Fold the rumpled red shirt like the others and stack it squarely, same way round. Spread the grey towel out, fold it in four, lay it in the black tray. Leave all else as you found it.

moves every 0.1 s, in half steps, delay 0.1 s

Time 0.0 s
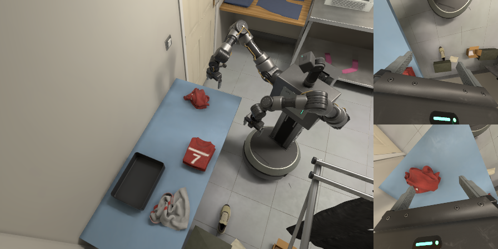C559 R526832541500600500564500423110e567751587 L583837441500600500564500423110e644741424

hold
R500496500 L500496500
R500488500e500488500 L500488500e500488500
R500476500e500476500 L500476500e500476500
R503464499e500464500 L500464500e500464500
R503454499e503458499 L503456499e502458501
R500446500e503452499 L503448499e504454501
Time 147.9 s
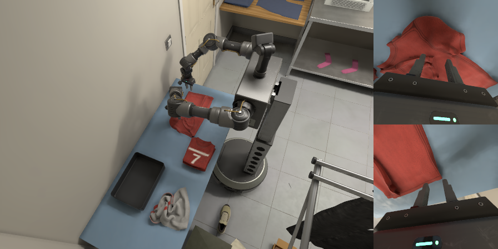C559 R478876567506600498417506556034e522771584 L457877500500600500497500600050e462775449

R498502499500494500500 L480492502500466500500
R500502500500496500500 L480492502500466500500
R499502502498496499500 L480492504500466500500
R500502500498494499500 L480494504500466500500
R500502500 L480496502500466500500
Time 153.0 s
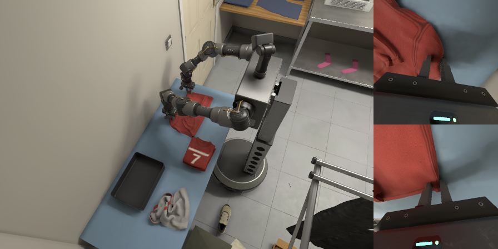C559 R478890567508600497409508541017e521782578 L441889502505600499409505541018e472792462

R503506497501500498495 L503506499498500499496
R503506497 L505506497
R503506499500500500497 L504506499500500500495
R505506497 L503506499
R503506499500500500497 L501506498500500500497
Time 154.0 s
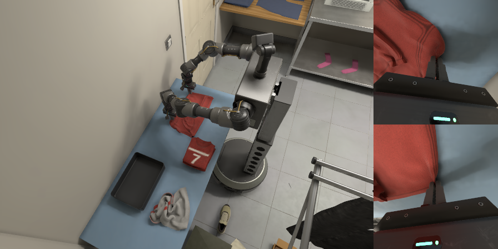C559 R479889566508600497409508541004e521782579 L443889501505600498409506540004e471792459

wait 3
L503508499
hold
hold
R501504498501500503500 L503504499499500502500
R501502498 L503498499501502504500
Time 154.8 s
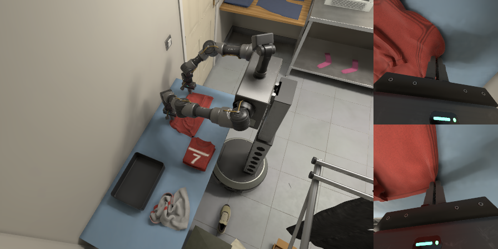C559 R480889566508600497409508541003e522782579 L443889501505600499409505540004e471792459

R503498499503500505500 L503492497502502507500
R503496499504500508500 L505486497502500507500
R503492499505500510500 L507482498504500508500
R504490499504500512500 L509480497503500509500
R507488498504500512500 L510478495504500512500
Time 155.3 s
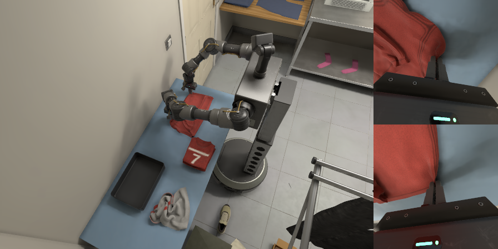C559 R480888566502600500409502541003e523780583 L444886501499600500409499541004e467790452

R508488496504498512500 L513476494504500512500
R508488496506498515500 L515476494506500513500
R510488495506500515500 L518476491506500513500
R512488496506500515500 L523478489506500513500
R513488494508500515500 L527478488506500513500
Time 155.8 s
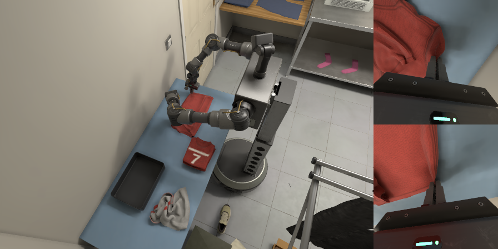C559 R482885565490599505409489540003e527777589 L448880499488599505410487540004e462787442

R515490494507500517500 L529482489506500513500
R517492493507500517500 L530484487506500515500
R519494494507500517500 L532488485508500515500
R519494494507500517500 L534490486508502515500
R519496494507500517500 L533496483508502515500
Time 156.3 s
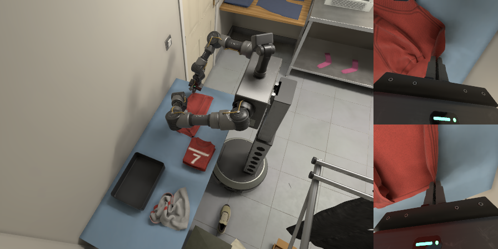C559 R486883564476596511412474539003e530775594 L455876496475596511412473539004e460787434

R520498492507500517500e515516513 L533500483506500515500
R518502491509500518500e515526511 L532502485506500515500
R517502493509500518500e516530509 L532502487506500515500
R516504495507500517500 L530506487508500515500
R515504494507500517500 L527510488508500515500e504504514
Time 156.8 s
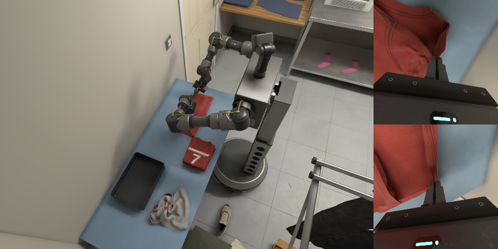C559 R491883562462591517417458537003e534779597 L463876492463591517417459538004e460789431

R513506494508500515500 L525512489506500515500e504500525
R512506496508500515500 L520514490504500514500e506504527
R509506497506500515500e510526501 L518516491504500514500e508516520
R508506496506500515500e515530505 L515514494504500512500
R505506497506500513500e515530505 L512512496504500512500
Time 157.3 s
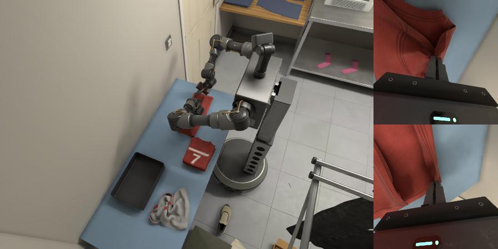C559 R494884561450584522423446534003e536785598 L469879490452585521423448536004e462792435

R507506498504500512500e518528504 L510514495505500510500
R504506499505500510500 L508514496505500510500
R504506499503500509500 L505512497504500508500
R501504498504500508500 L504510499504500508500
R503504499503500505500 L503508499
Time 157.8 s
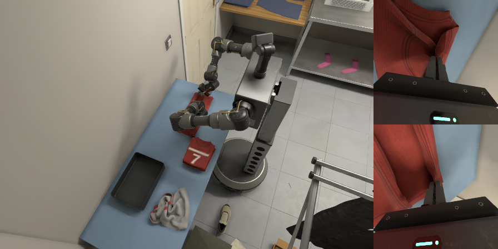C559 R495886560443578525428438532003e539791598 L471882489445580524427440533004e464797437

hold
R500500500501500503500
hold
hold
hold
R503500499 L503500497501500503500
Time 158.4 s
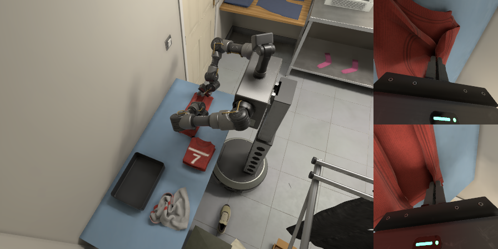C559 R495886560442577526430436531003e539791598 L471883489444579525428439533004e465798438

R505502497 L506502496
R505502497499500502500 L508502496
R505500497499500502510 L507500498500500500504
R503500499500500500504 Le503498509
R503500499500500500503 L503500499500500500506e502492513
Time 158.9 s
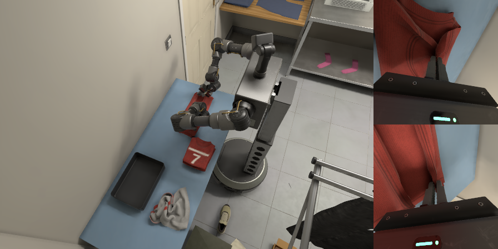C559 R496886560441576526430435531013e539792598 L472883488444579525428438532004e466800438

Le501492511
hold
R500498500 L501498498
hold
hold
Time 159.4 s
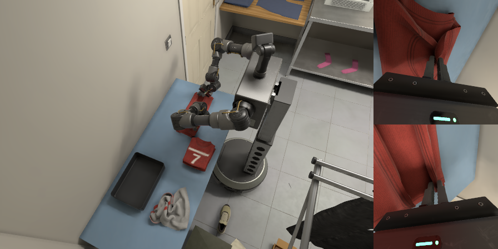C559 R496886560441576526430435531009e539792598 L473883488444579525428438532009e466799440

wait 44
R500500500500500500505 L500500500500500500504
L502500501e501496509
R503498499 Le502492513
hold
hold
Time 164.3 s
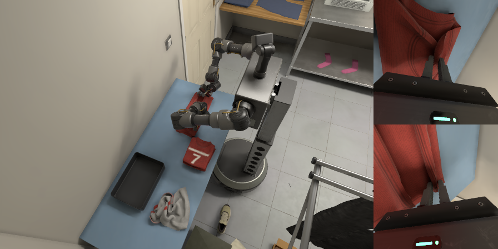C559 R496886560441576526430435531014e539792598 L473883488443579525428438532013e466798441

R503502497496500492500 L503500497497500495500
R506502496494500487500e511504510 L506500496496500488500
R508500496493500483500 L509500497494500485500
R509500497493500483500 L512500496494500485503
R509500497493500483500 L512500496492500485500
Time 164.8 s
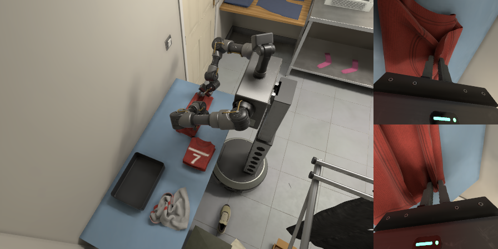C559 R498886559447581523426442533014e540792599 L474883487448582523425443534013e464796439

R510500495493500483500 L513498494492500485500
R510498495493500483500 L513498494494500485497
R512498496493500483503 L513498494494500485500
R512498496493500483500 L515496492492500485500
R513498494492500485500 L516494495492500485504
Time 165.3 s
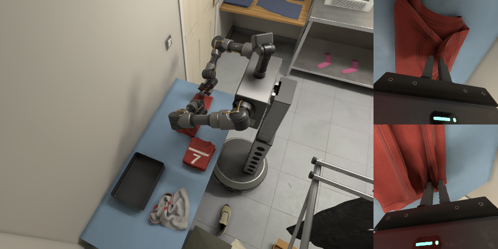C559 R500886558459590518418456536017e539790599 L477883486459589518418455537013e463793437

R513496494492500485500 L515494494492500485500e492482497
R512496496492500485500 L513494492494500485500
R509494497492500485500 L514494490495500484500
R509494497494502485503 L514492490492500485500
R506490496494508487500 L512486489493506489500e492478497
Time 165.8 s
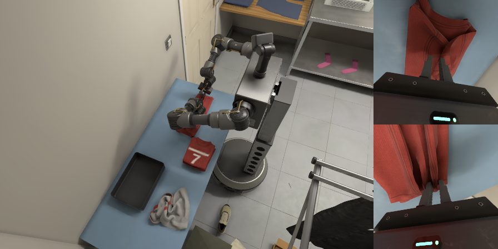C559 R503885557472595512413469539017e539787600 L481882484472595513413469539017e461790435

R503484499492514491504 L508482490494514494504e493470502
R499478502494518494500 L504480487493518496500e491468497
R501474503494518494500 L504476487493518496500
R500470500494518494500 L503472486493518496500
R499468502494518494504 L501468485493518496503
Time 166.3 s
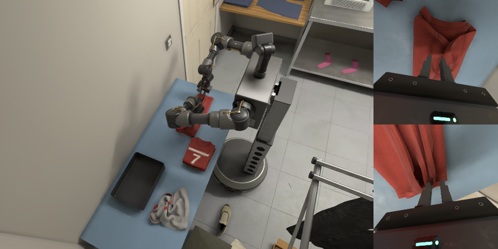C559 R504881557481598509416479550021e538783600 L483877481479597510416477550021e459783435

R499468502492518493500 L501468485493518496500e491458495
R499468502492518493500 L503468486493518496500e492446504
R497468503494520494500 L503470486495520496500e494450498
R497470503496522494503 L503470486495522496504e497466491
R495470503496524494500 L501470485494524498500e494474485
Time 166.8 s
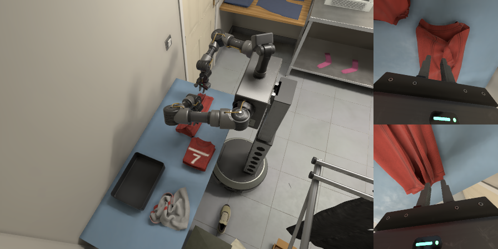C559 R504873557487599505424487564025e538777602 L483869478484598507425483564024e457772434

R495470503496524494500 L501470485494524498500e496474488
R495470503496524494500 L501468485496524499500e494466485
R494470504497526495503e492472497 L502468488495524496503e499468485
R494468504497526495500e491466495 L502466488495524496500
R492470504496524494500e494462498 L503468486494524498500
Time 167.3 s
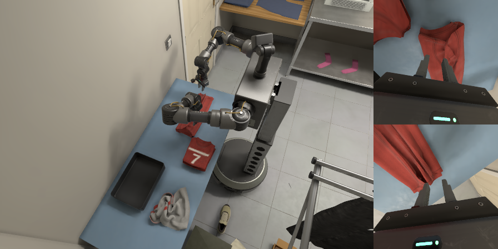C559 R502865558493600504440493579031e537772602 L483861474487599506440487579031e456765430

R491470503496524494500 L501468485496524499500
R490468505496524494504 L501466485494526498503
R492468504496524494500e496468499 L501464485495524496500
R490468505496522494500e495458496 L500466487495522496500
R493480502497514497500e496468494 L499478491496514499500
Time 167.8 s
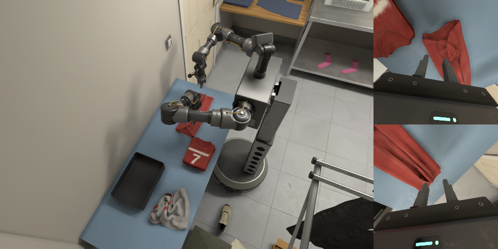C559 R500857559498600501458498591035e536764602 L484853470490599504459492591034e456757426

R497492501e501492498
R502500501500502500500 L500500500500502500500
R501500503
hold
B500500498
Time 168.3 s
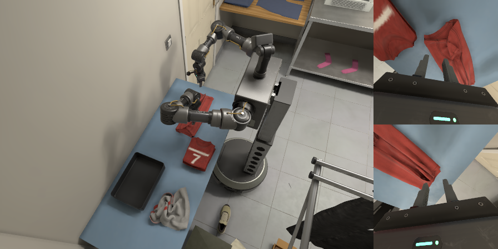C559 R499855560500600500464500593035e536760601 L483850469491600504465493593034e456755424

B500500494
B500500487
B500500480
B500500473
B500500466
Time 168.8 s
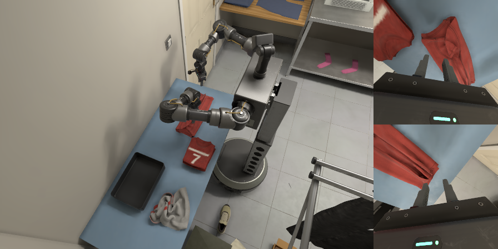C559 R503855563500600500468500595035e540760603 L483850473491600504468493595034e454755429

R502500501 B500500460
L502500501 B500500455
R502500501 B500500449
L501500503 B500500444
B500500438
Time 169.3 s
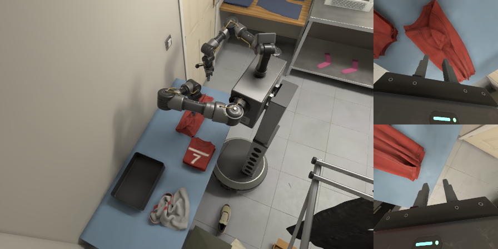C559 R519855576500600500483500599035e563760610 L486850490492600505483493598034e450755452

B500500433
L502498501 B500500430
R502498501 B500500428
B500500424
B500500421
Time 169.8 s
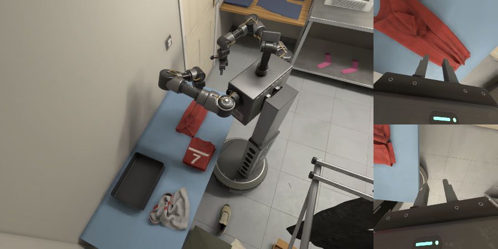C559 R549855592499600500509500600035e600760613 L495850517494600507509493599034e451755489

B500500419
B500500419
B500500417
R501500498 B500500417
B500500417
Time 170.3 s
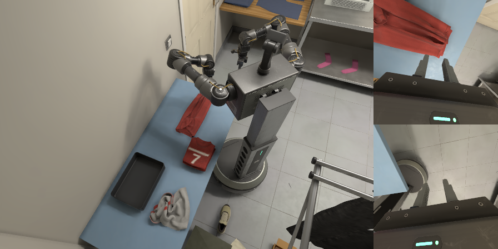C559 R589855599499600500539500592035e644760604 L515850545496600509539494592034e464755532

B500500418
B500500418
B500500421
B500500424
B500500427
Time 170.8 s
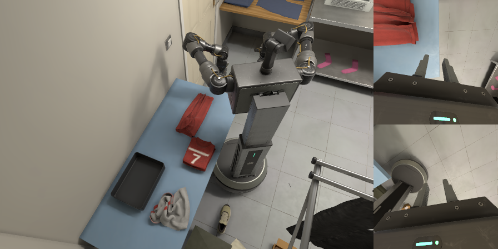C559 R630855594499600500565500576035e683760581 L542850565499600509566494575034e490755568

B500500430
B500500436
B500500439
B500500444
B500500449
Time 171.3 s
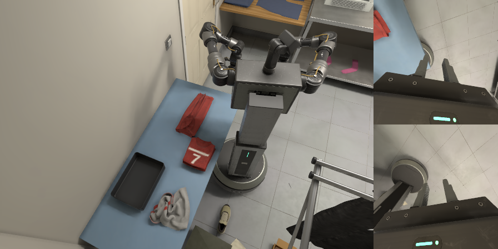C559 R661855580499600500583500556035e710760554 L569850575502600509583494556034e519755592

B500500456
L498500499 B500500462
R497500501 B500500468
B500500474
B500500481
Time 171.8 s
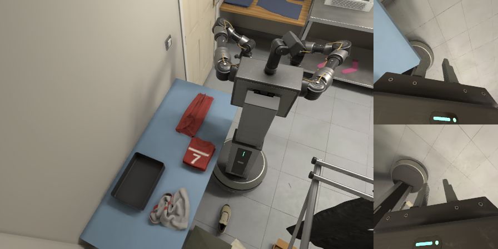C559 R678855567499600501591500542035e722760534 L587850577503600509591494541034e540755602

L498500499 B500500488
R497498501 B500500494
B493500498
L497500501 B479500500
B464500501
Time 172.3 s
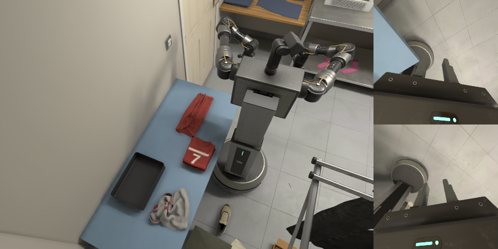C559 R682855563499600500593500538035e724760527 L591850577503600509593494537034e545755603

B455500501
B455500500
B463500500
B477500500
R506510515 B492500502
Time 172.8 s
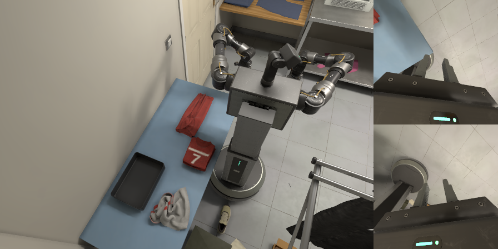C559 R672854541500600501592500538035e716760508 L582849555504599510592493537034e537755583

B500500508
B501500517
B501500528
R492492491 B500500538
R492496497 L493498496 B500500546
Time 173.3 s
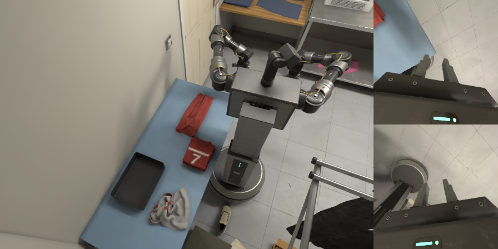C559 R668855546499600500591501542035e712760513 L577850555503600509591494542034e529755579

B500500553
B500500561
B500500566
L497498497500498500500 B500500571
R497496497 B500500575
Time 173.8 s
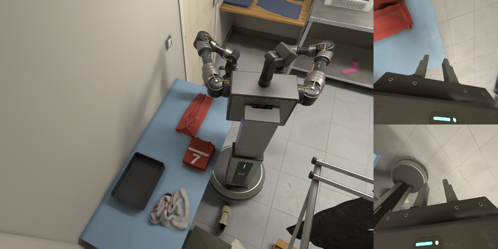C559 R644855562499600500579501561035e694760538 L553850551501600509580494560034e502755565

B500500578
B500500580
R500500500500498500500 B500500579
B500500578
B500500576
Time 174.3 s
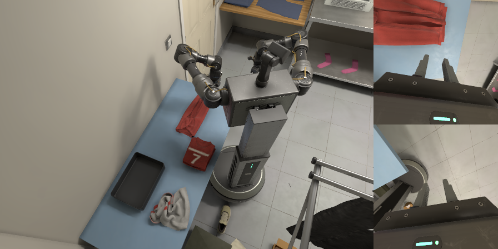C559 R607855575499600500558500582035e662760567 L523850537498600509558494582034e471755535

R501500498 B500500574
B500500568
B500500562
B500500555
B500500548
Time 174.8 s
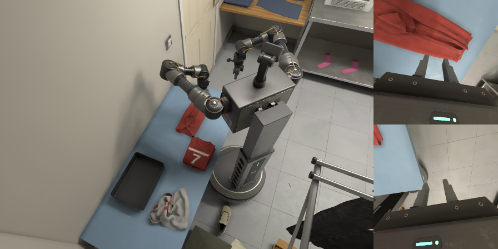C559 R572855576500600500533500594035e627760584 L501850518496600508534493594034e451755502

B500500539
R502498501 L502500501 B500500530
R504500501500502500500 B500500521
B500500511
R504500501 L503498503500502500500
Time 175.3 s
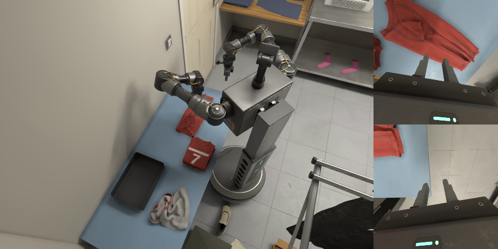C559 R554855573500600500520500598035e607760588 L492850506495600508520493598034e444755483

hold
hold
hold
hold
R494502494 L496502511498502499500
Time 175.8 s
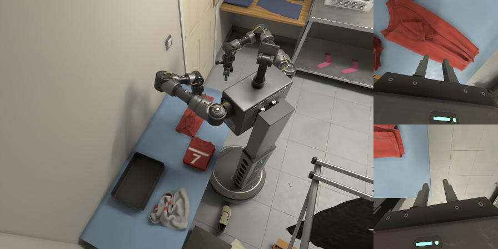C559 R554855573500600500520500598035e607760589 L492850505495600508521493598034e444755482

R487506487499502502500 L495504528497502497503
R481510481499504504500 L492508542495502496500
R475514479500506506503 L490512549495504496500
R470516475500506506500 L491516558493506496500
R468520470500506506504 L491518565492506493500
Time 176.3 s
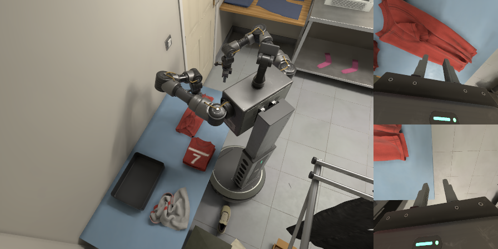C559 R550857570497600500522501597036e604762588 L490852513497600505523496597037e445756483

R466522468499508508500 L494522570492506493500
R465526467499508508500 L497526573492506493504
R463528467499508508500 L501530574491506495500
R461528466499508508500 L504532571491506495500
R463530465499508510500 L508534570492508493500
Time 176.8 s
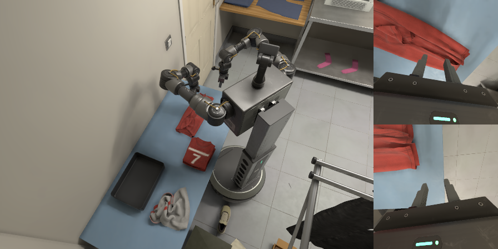C559 R541863562491600500529503596040e598769586 L489858530503600496528503596041e452761492

R465532467499508510503 L513538568492508493500
R466534470499508508500 L517540564494508494500
R468534470499506508500 L520542561496508494503
R470532471499506508500 L519544557497508495500
R473532474499506508500 L520544553497506495504
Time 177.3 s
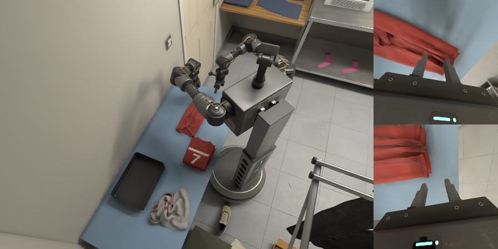C559 R532871554484599500535506594043e591778583 L492867547508599489535508593041e468769504

R476528477500506506500 L520542547497506495500
R479526480500506506500 L520538540499506497500
R484522484501504504500 L519532532499504497500
R487518487501502504500 L515524524499504497500
R492510493499502502500 L508514513
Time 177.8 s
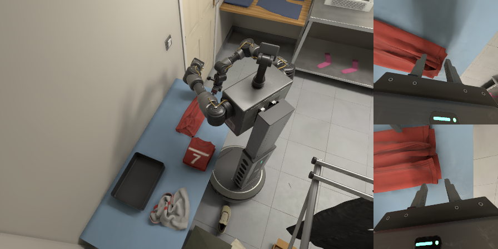C559 R526878549478598500539508592043e588785579 L498878558512598485540509591045e488780513

hold
hold
hold
L500498500
hold
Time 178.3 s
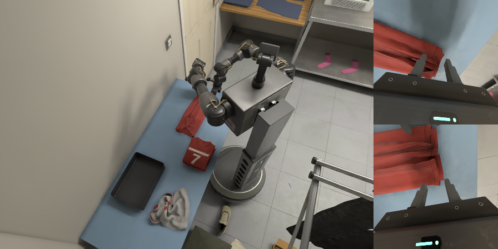C559 R525879548478597500540509591043e587786579 L499879560513598485541509591045e494783514

L500498500
hold
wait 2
R499504502502500501500 L501504498
R499512504501500503503 L503512499
R497518503501500504500e503508499 L504518499
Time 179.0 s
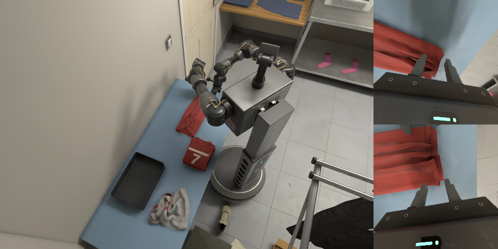C559 R525880548477597501540508591043e587787579 L499880560512598485541509591045e493782514

R496522505503500505504 L504522501502500501503
R496524507503500505500 L504526499
R496524505503500505500 L504526499
R496520505 L504520499
R497516503501500503500 L502516501
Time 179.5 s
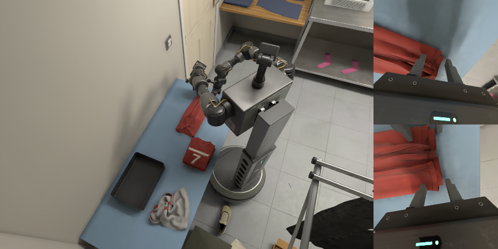C559 R524886549474596502539509592047e589790578 L500886560512598486541508591048e496787514

L500510500
hold
R500500500
hold
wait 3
L500502500
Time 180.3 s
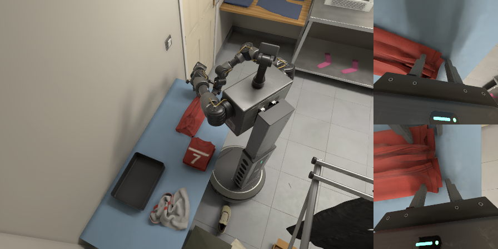C559 R524887550473596503539509592047e589792578 L500887560512598486541508591048e498789514

hold
hold
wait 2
R498502499 L500502500
R498504499 L498506499
R498504499 L500508500
